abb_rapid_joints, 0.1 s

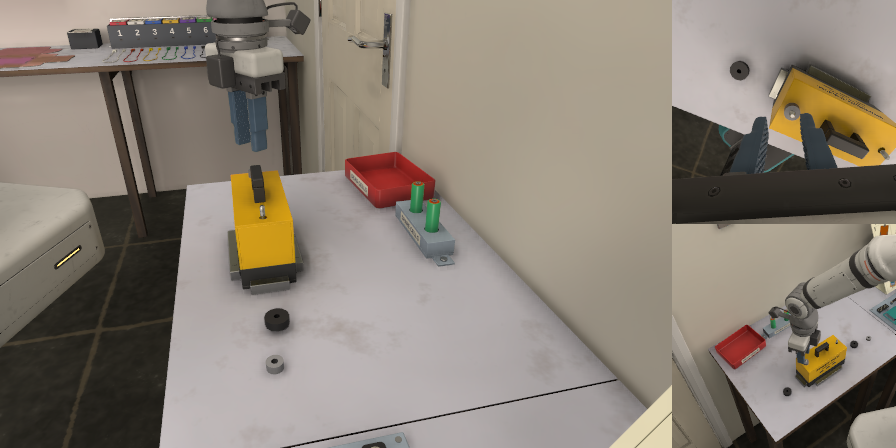R joints -44 15 123 0 42 -11, 356 290 964, -1 0 -100, 82 -57 -1, 29. Torso joints 493. Base. Camera 605 -312 1182, -18 86 -49, 98 20 -1
MoveAbsJ [-44.2,15.4,123.1,0.4,42.0,-11.5], vmax, fine, tool0;
g_MoveTo 29.1;
Set_torso [493.1];
Set_base [0.0,0.0,0.0];

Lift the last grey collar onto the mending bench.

MoveAbsJ [-43.0,15.9,123.6,0.1,41.2,-7.9], vmax, fine, tool0;
Set_base [-0.1,0.0,0.0];
